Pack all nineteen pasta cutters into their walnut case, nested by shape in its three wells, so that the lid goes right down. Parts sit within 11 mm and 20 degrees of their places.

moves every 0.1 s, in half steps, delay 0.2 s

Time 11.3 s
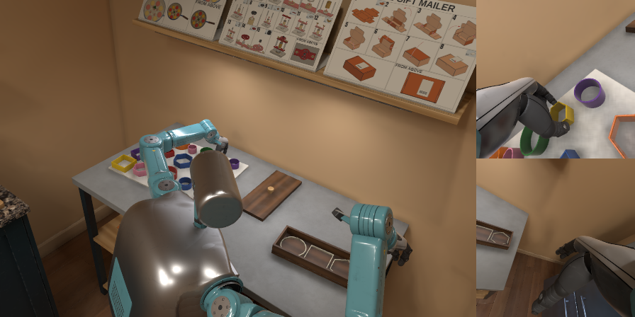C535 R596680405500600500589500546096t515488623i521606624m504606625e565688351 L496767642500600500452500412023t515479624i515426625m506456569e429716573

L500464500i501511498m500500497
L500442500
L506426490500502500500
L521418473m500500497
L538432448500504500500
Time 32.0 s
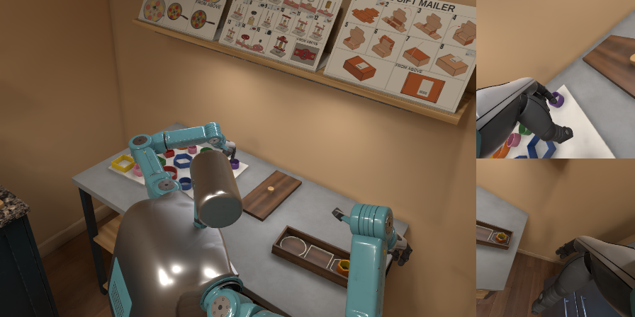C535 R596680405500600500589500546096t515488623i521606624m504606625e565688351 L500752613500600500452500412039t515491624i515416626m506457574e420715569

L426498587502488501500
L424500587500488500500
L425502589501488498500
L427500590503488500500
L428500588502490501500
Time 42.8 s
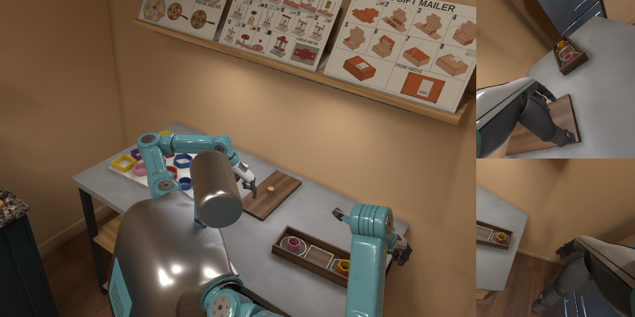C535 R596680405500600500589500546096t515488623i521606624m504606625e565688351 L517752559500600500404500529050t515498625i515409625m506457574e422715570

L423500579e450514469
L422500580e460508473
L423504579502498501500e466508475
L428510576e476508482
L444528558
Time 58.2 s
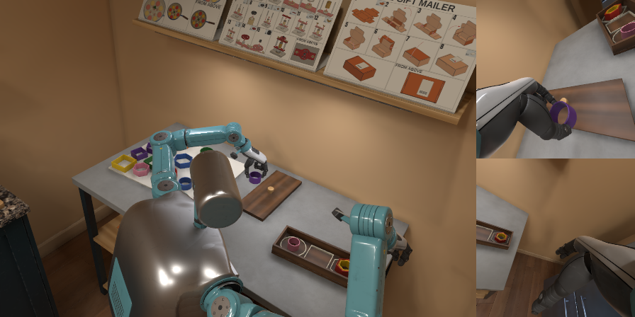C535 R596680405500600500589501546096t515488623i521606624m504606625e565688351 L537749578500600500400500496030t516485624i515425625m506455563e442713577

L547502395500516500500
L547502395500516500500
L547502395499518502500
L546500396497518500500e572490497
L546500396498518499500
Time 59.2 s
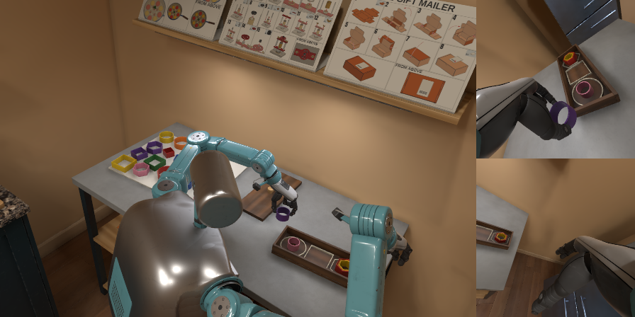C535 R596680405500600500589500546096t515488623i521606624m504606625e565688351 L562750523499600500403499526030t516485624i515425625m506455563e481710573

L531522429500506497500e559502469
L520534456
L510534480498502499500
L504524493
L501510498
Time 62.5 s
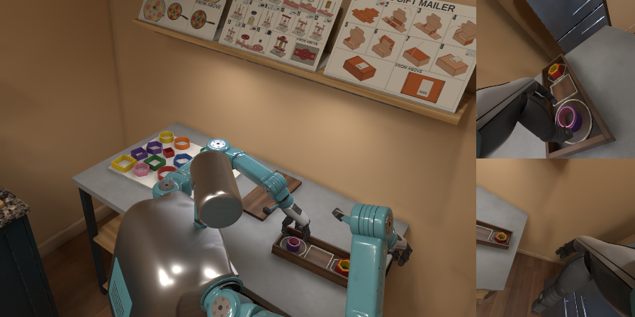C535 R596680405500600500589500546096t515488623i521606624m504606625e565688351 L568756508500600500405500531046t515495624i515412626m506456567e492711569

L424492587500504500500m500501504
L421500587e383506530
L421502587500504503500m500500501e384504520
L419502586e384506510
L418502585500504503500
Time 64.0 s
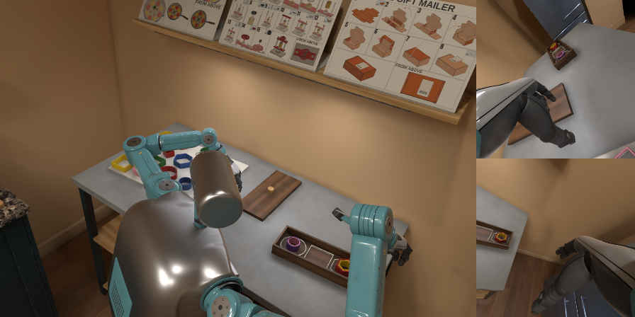C535 R596680405500600500589500546096t515488623i521606624m504606625e565688351 L502752569501600500408500540051t515498624i515408625m506456574e411716564

L397502556500504503500
L396500555
L394502554500504503500e468510467
L398508549e477512475
L420528539
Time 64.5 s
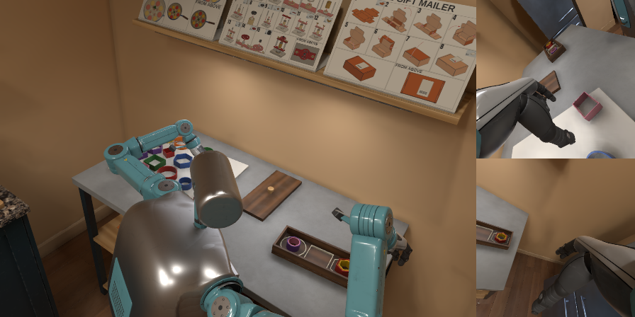C535 R596680405500600500589500546096t515488623i521606624m504606625e565688351 L475752583501600500409501542051t515498624i515408625m506456574e399718553

L447544528
L474544514
L492532506
L499518502
hold
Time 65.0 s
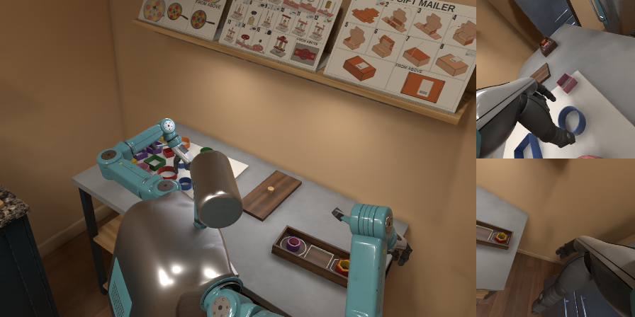C535 R596680405500600500589500546096t515488623i521606624m504606625e565688351 L460759591500600500410500543051t515498624i515408625m506456574e397719550

hold
hold
L501518498t500493500i500505500
L501536498t500488500i500511500
L500536500t500487500i500512500
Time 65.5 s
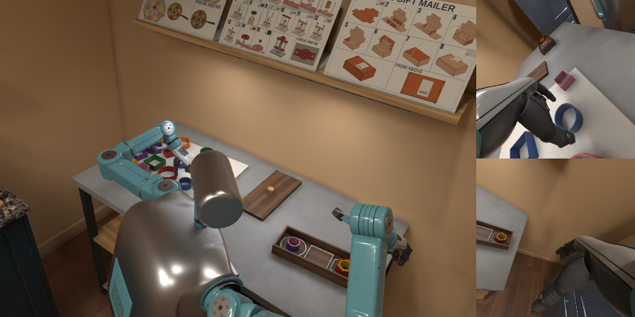C535 R596680405500600500589500546096t515488623i521606624m504606625e565688351 L459762591500600500410500543050t515497624i515409625m506456574e396720550

L500522500t500489500i500511500
L500510500t500498500i500502500
Lt501494500i501506500m500500498
Lt501491499i501509499m500500497
hold
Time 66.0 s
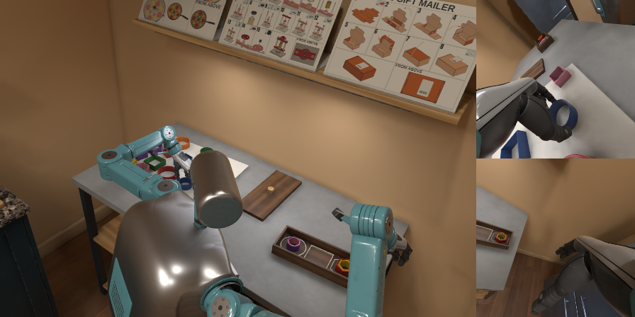C535 R596680405500600500589500546096t515488623i521606624m504606625e565688351 L459767591500600500410500543036t515488624i515418625m506456574e396720549

Lt501489499i501511499m500500497
Lm500500497
Lt501489499m500500497
L500496500m500500497
L500486500
L500466500m500500497
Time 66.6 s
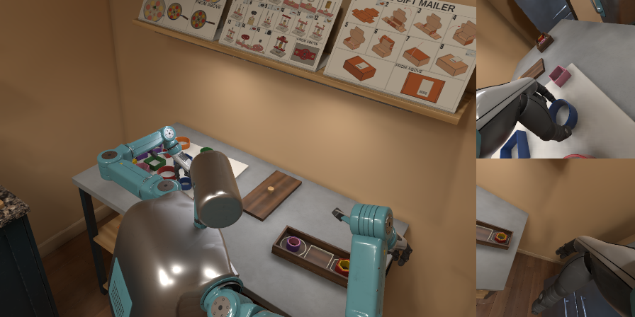C535 R596680405500600500589500546096t515488623i521606624m504606625e565688351 L459767591500600500410500543035t515487624i515419625m506456568e396720549

L500444500
L509428492500502500500m500500497
L527422478500504500500e509496511
L551436460500508500500
L576466444500510500500m500499499
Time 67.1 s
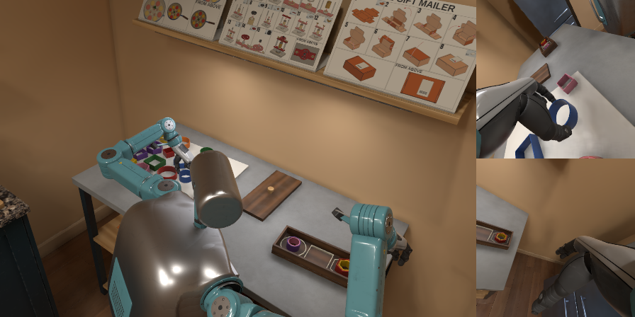C535 R596680405500600500589500546096t515488623i521606624m504606625e565688351 L462753589500600500410500544035t515487624i515419625m506456564e397718551

L588492433500512500500
L590502430498514499500
L590502430498514499500
L590502430498512499500
L590502430498512499500
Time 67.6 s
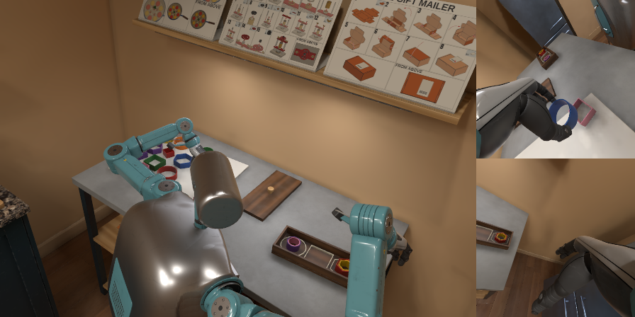C535 R596679405500600500589500546096t515488623i521606624m504606625e566689351 L483748573499600500416499554035t515487624i515419625m506455563e404716558

L590502430498514499500
L593502430501514498500
L592502429501514498500
L590502430498512499500
L590502430498512499500e600494540
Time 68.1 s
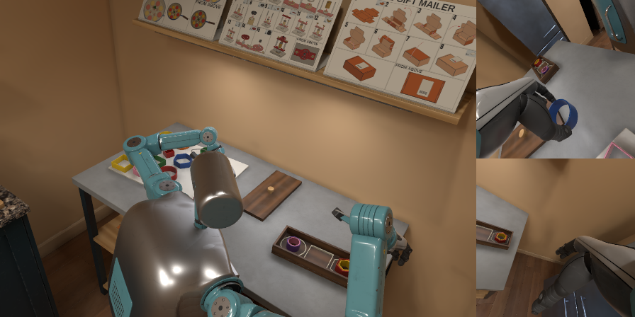C535 R596680405500600500589500546096t515488623i521606624m504606625e566689351 L507749554499600501423499564035t515487624i515419625m506455563e422715570

L590502430498514499500e604488533
L590500430500514497500
L590500430501514498500
L590502430500512500500
L590502430498512499500
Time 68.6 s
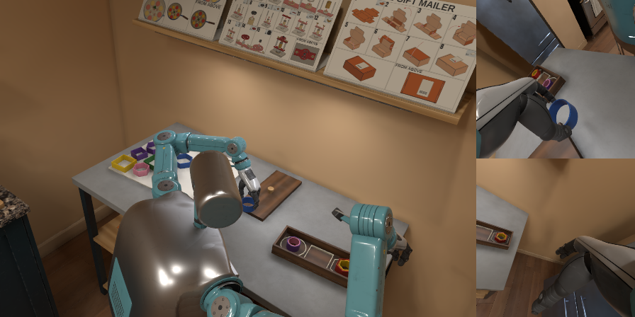C535 R596680405500600500589501546096t515488623i521606624m504606625e565688351 L531749536499600501431499573035t515487624i515419625m506455563e450713578

L590500430498512499500
L592500432500514497500e615490475
L590500430501514498500e613488466
L586506435501512498500e605494459
L581512438e591500457
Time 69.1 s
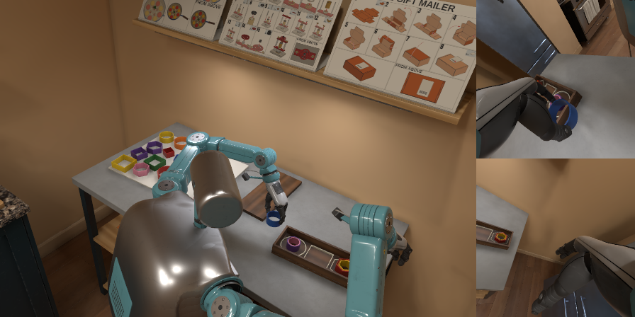C535 R596679405500600500589500546096t515488623i521606624m504606625e565688351 L555749518499600500441499580035t515487624i515419625m506455563e482711573

L562522453498504499500e566508465
L538532472e537514479
L518534489
L507526498
L502512501
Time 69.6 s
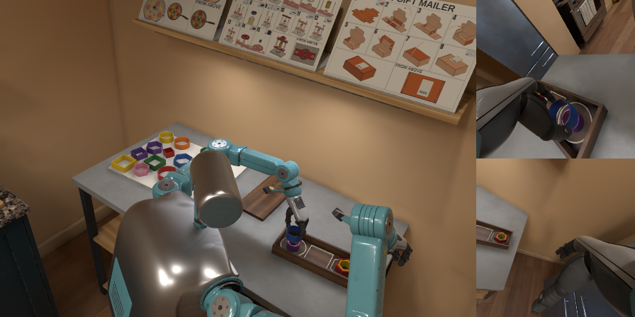C535 R596680405500600500589501546096t515488623i521606624m504606625e565688351 L568756507499600500444499583035t515487624i515419625m506455563e497713566

L499504502501500498500
hold
hold
L502504501
L502508501
L500514500
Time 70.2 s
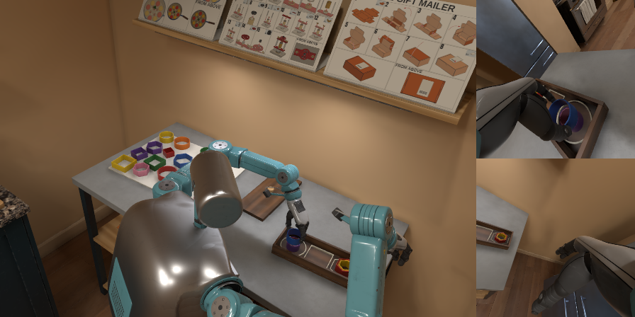C535 R596680405500600500589500546096t515488623i521606624m504606625e565688351 L569757507500600501444499583035t515487624i515419625m506455563e497714566

L500516500
L500520500t502489499i500511499
L501522498
L500526497
L500528497
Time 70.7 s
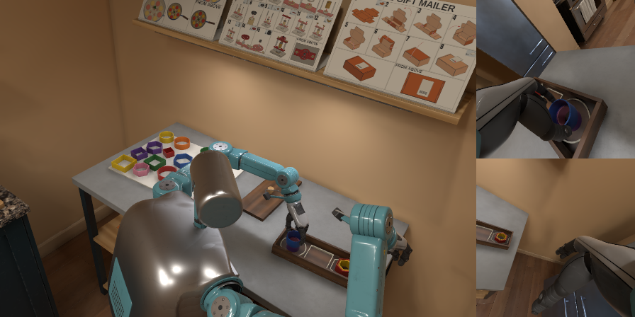C535 R596680405500600500589500546096t515488623i521606624m504606625e565688351 L569761507500600501444499583035t516487624i515419625m506455563e497716566

L500522500
L500514500
hold
L500502500
Lt499489499
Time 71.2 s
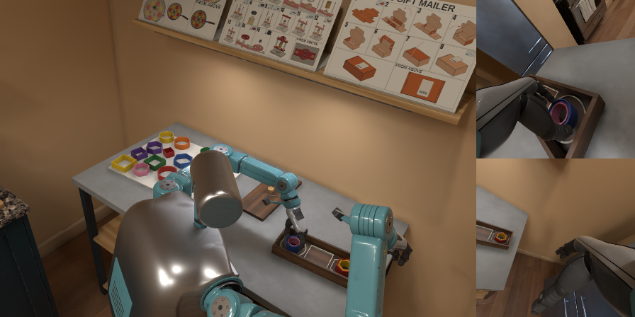C535 R596680405500600500589500546096t515488623i521606624m504606625e565688351 L569767507500600501444499583035t517487624i514419625m506455563e497719566

hold
hold
Lt500494500i501505500
Lt501500500i500501500
Lt501501500i500499500
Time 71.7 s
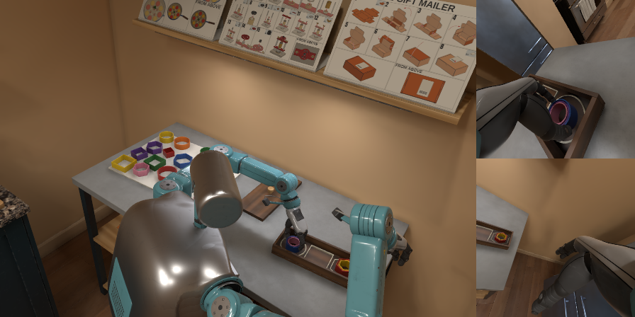C535 R596680405500600500589500546096t515488623i521606624m504606625e565688351 L569767507500600501444499583035t516487624i514419625m506455563e497719566

L500498500t501502500i500498500
L500488500t500502500i500498500
L500476500t500503500i500497500
L499454502t499508500i500492500m500501504
L492438506t499511500i500489500m500502507e489466506
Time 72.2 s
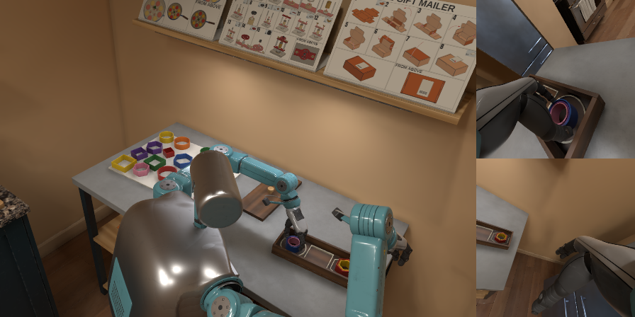C535 R596680405500600500589500546096t515488623i521606624m504606625e565688351 L569765507500600501444499583039t517490624i514417625m506455563e497718566

L466438523500498500500m500502508e467464519
L437452541500494500500m500500506e434476535
L417474555500490500500i501499500m500499505e408490544
L408490560500488500500e392502544
L405500563499486502500e386504536
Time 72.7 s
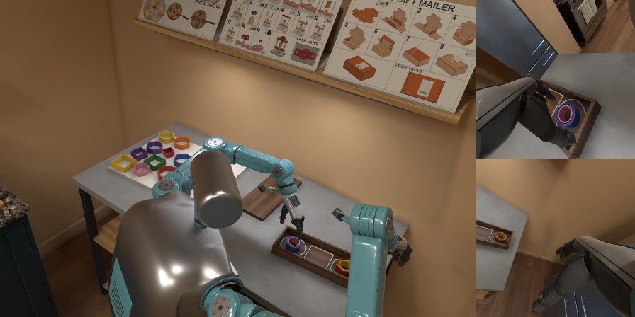C535 R596680405500600500589500546096t515488623i521606624m504606625e565688351 L560752513500600501441500581055t516501624i514406625m506457572e485711572

L405502563499486502500
L405500563499486502500
L402500563500484503500
L404502564500484503500
L405502563499484502500
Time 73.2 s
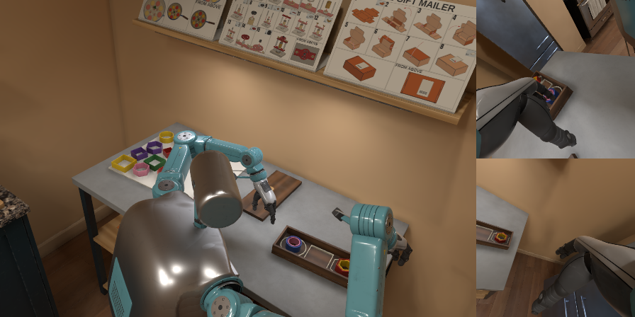C535 R596680405500600500589500546096t515488623i521606624m504606625e565688351 L535751529501600500431500573055t516501624i515406625m506456574e453713578

L405500563500486500500
L405500563502486501500
L405502563500484503500
L405500563500484503500e394508445
L405500563499484502500e407516440
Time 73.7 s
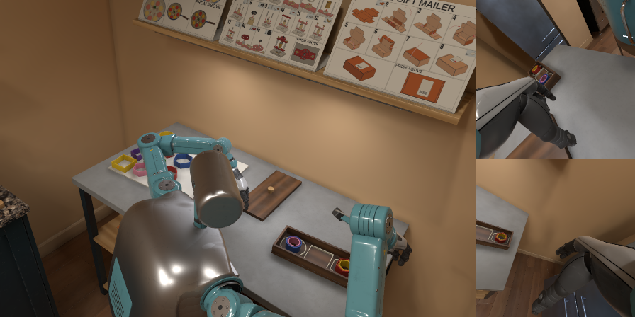C535 R596680405500600500589500546096t515488623i521606624m504606625e565688351 L510752545501600500422500562055t516501624i515406625m506456574e420715569

L406500564500486500500
L406500564502486501500
L405500563502484501500
L405500563500484503500
L405500566500484503500e461512450
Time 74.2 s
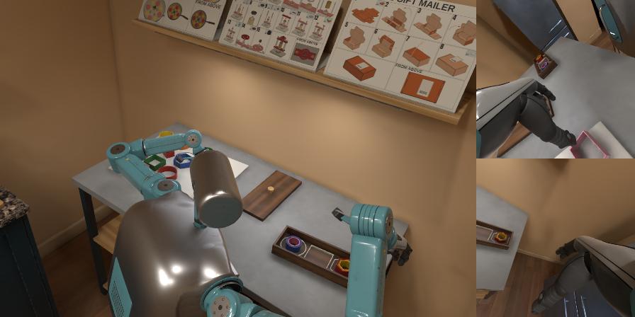C535 R596680405500600500589500546096t515488623i521606624m504606625e565688351 L485752562501600500414500551055t516501624i515406625m506456574e399718552

L405500566500484503500
L406500564500484500500
L405500563500484500500
L404500564502484501500
L405500566500484503500
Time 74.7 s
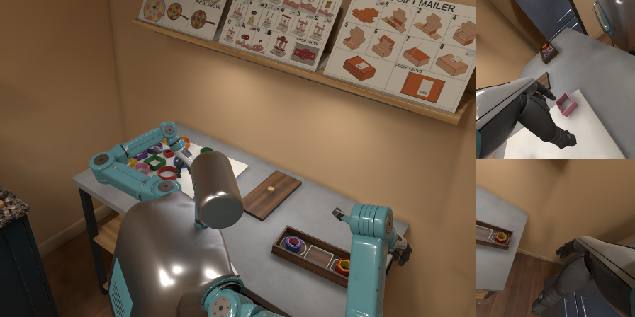C535 R596679405500600500589500546096t515488623i521606624m504606625e566689351 L460752578501600500407501538055t516501624i515406625m506456574e390720541

L408500566500486503500e498502499
L406500564500486503500
L405502566502484501500
L405502566502484501500
L408500566500484503500
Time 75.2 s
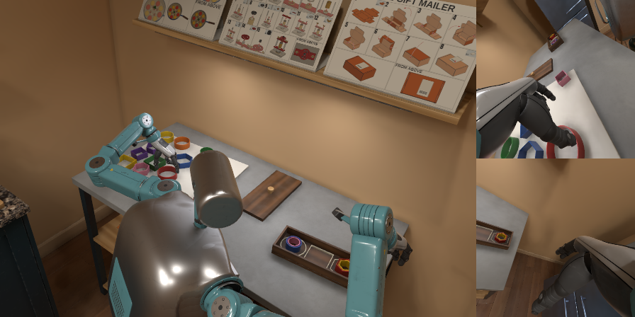C535 R596679405500600500589500546096t515488623i521606624m504606625e565688351 L435751594501600499403501525055t516501624i515406625m506456574e390719540

L408502566500488503500
L412508564502490504500
L434528548
L457544531500496503500
L480544517
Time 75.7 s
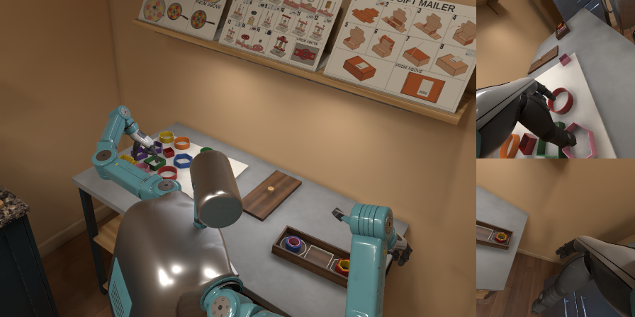C535 R596680405500600500589500546096t515488623i521606624m504606625e565688351 L411753610501600500401501513055t516501624i515406625m506456574e397716550

L493532508
L500516503
L502504501502500501500
L502500501
hold
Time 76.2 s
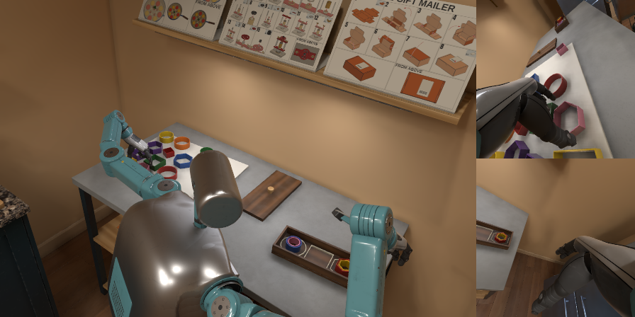C535 R596680405500600500589500546096t515488623i521606624m504606625e565688351 L407761613500600500401500512055t516501624i515406625m506456574e399718552

hold
L500520500t500494500i500506500
L500536500t500489500i500511500
L500536500t500488500i500512500
L500522500t500493500i500505500
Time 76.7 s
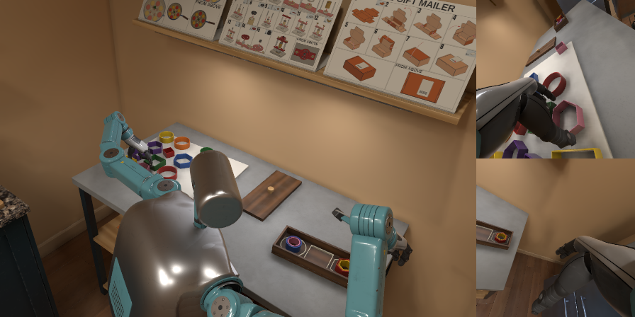C535 R596680405500600500589500546096t515488623i521606624m504606625e565688351 L407765613500600500401500512048t516496624i515411625m506456574e399720552

L500510500i500503500
Lt500493500i500507500m500500497
Lt500490500i500510500
Li501510500m500500497
Lt500489500i501511500m500500497
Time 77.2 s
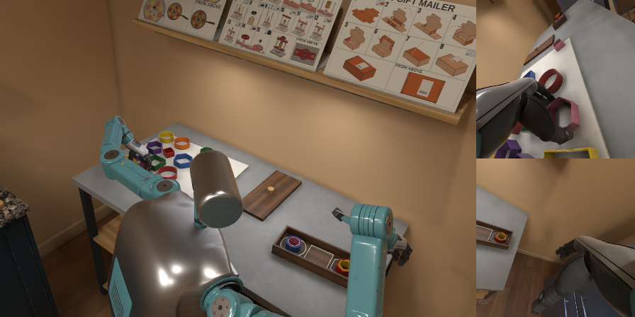C535 R596680405500600500589500546096t515488623i521606624m504606625e565688351 L407767613500600500401500512041t515492624i515416625m506456572e399721552

Lm500500497
Lm500500497
L500496500i501511499m500500497
L500486500
L500466500t501489499m500500497
L500442500
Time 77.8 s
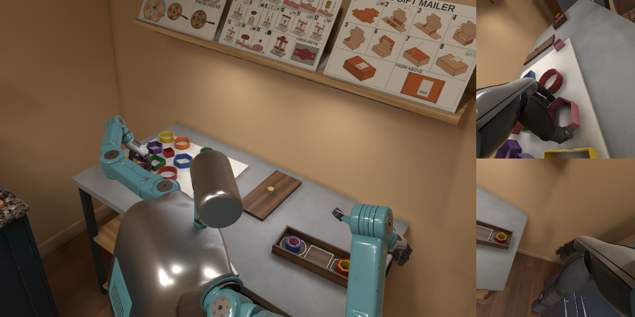C535 R596680405500600500589500546096t515488623i521606624m504606625e565688351 L407767613500600500401500512041t515492625i515416626m506456567e398720552

L512426495m500500497
L537422485500498500500
L566438476500496500500
L590468467500496500500m500499499
L604492461498494499500
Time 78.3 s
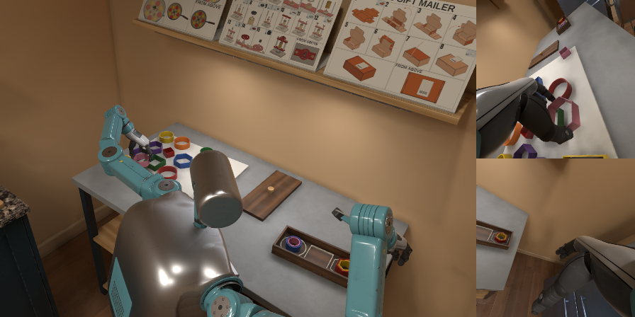C535 R596680405500600500589500546096t515488623i521606624m504606625e565688351 L412751611500600500401500511041t515492624i515416625m507456564e396715549

L610502456498492499500
L610502456500490497500
L610502456500490497500
L609502455500490497500
L609502455500490497500
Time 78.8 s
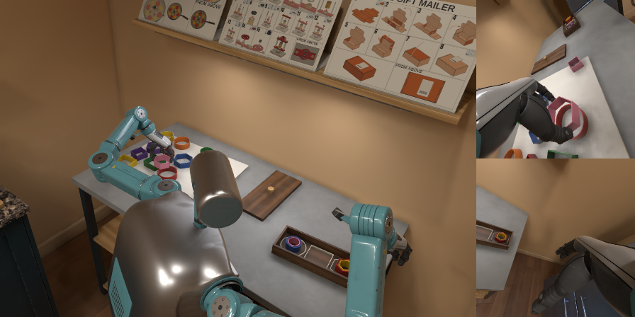C535 R596680405500600500589500546096t515488623i521606624m504606625e565688351 L439748601499600500400499505041t515492624i515416625m506455563e391718542

L609502455500490497500
L607502453500490497500
L609502452500490497500
L607500450498490499500e525492535
L607500450498490499500e530492542
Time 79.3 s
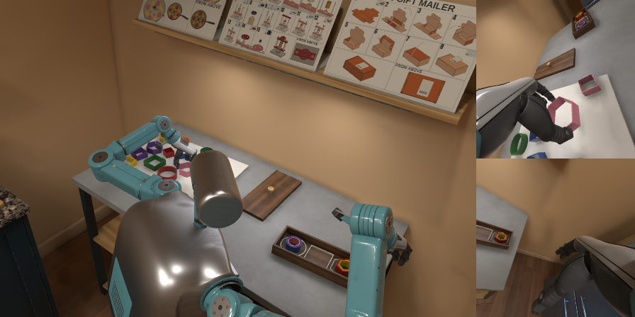C535 R596680405500600500589500546096t515488623i521606624m504606625e565688351 L467749589499600501400499496041t515492624i515416625m506455563e393715545

L606502449500490497500e539490547
L604502445500492497500e547490552
L603502444500492500500e559496560
L603500444500490500500
L602500441500490497500
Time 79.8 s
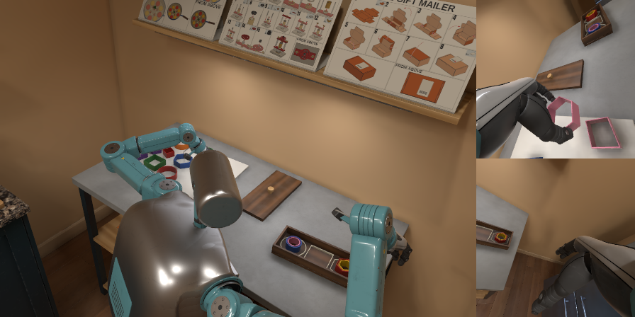C535 R596680405500600500589500546096t515488623i521606624m504606625e565688351 L495749575499600500401499487041t515492624i515416625m506455563e405713558

L599500438500490497500
L598502437498490499500
L598500437500490500500
L598500434501490498500
L596500433501490498500e638508528
